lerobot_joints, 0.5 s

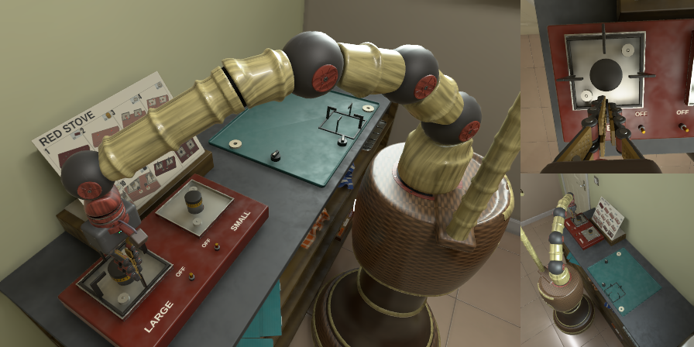R joints -39 50 14 48 0 68 53, 651 501 154, 0 0 -100, -24 -97 0, 3. Torso joints 257. Base. Camera 245 816 816, 24 -70 -67, -95 -31 -2
{"j1.pos": -38.9, "j2.pos": 49.7, "j3.pos": 14.0, "j4.pos": 48.2, "j5.pos": 0.0, "j6.pos": 67.7, "j7.pos": 52.8, "grip.pos": 2, "t1.pos": 256.8, "forward.pos": 0.0, "left.pos": 0.0, "turn_left.pos": 0.0}

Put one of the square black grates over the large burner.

{"j1.pos": -39.0, "j2.pos": 50.0, "j3.pos": 14.5, "j4.pos": 48.4, "j5.pos": -0.2, "j6.pos": 66.5, "j7.pos": 52.9, "grip.pos": 0, "t1.pos": 256.9, "forward.pos": 0.0, "left.pos": -0.1, "turn_left.pos": 0.0}
